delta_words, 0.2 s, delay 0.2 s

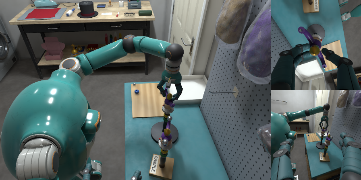R -72 523 254, 26 7 96, 96 -13 -25, 126, tips 0 -75 146, 12 74 147, -12 74 147. L 156 630 690, 1 100 -1, -92 1 38, 30, tips 0 24 145, 12 -24 147, -12 -23 147. Base. Camera 934, -1 65 76, 100 1 0

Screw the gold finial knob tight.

L up 1 near 3 ccw 50 open 2t500500500m500498500 B500500500
